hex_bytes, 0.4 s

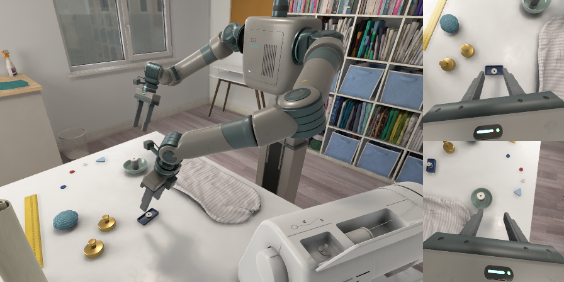R -325 483 1040, -28 91 -32, -75 0 66, 61. L -193 569 634, -37 91 20, 48 1 88, 54. Camera 654, 1 47 88, 100 -2 0

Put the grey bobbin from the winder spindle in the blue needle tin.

7FE7FA7FA80080080086B7FE8075E380C801801889
